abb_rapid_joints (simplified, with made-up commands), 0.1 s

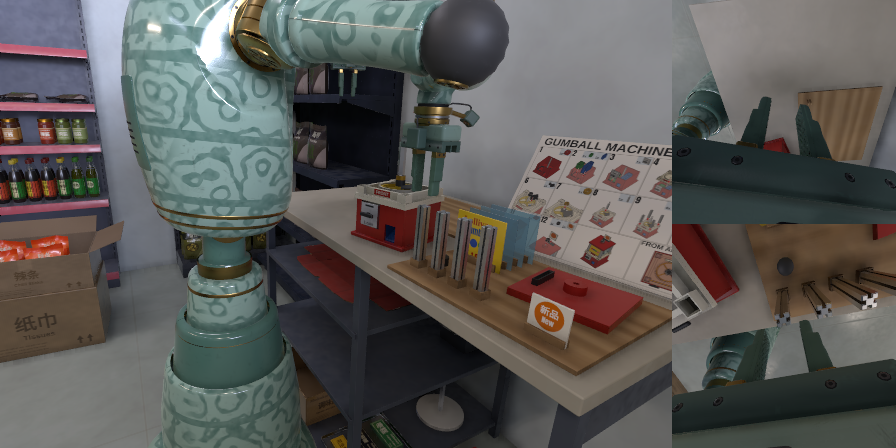R joints 68 73 -72 133 114 -109 91, 332 -299 995, 0 0 -100, 5 -100 0, 36. L joints 111 52 -88 84 147 -133 -25, 507 339 1187, 0 0 -100, 95 -30 0, 30. Torso joints 378. Base. Camera -174 -877 1143, 45 84 -29, 88 -47 3
T_ROB_R: MoveAbsJ [68.4,73.0,-72.5,133.5,113.9,-108.6,91.3], v10, fine, tool0;
T_ROB_R: g_MoveTo 35.6;
T_ROB_L: MoveAbsJ [110.8,51.7,-88.2,84.1,147.3,-132.8,-24.8], v10, fine, tool0;
T_ROB_L: g_MoveTo 29.8;
Set_torso [377.8];
Set_base [0.0,0.0,0.0];

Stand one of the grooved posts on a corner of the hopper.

T_ROB_R: MoveAbsJ [68.4,73.0,-72.5,133.4,114.1,-108.6,91.2], v10, fine, tool0;
T_ROB_L: MoveAbsJ [110.8,51.7,-88.2,84.2,147.3,-132.8,-24.7], v10, fine, tool0;
Set_base [0.1,0.0,0.0];
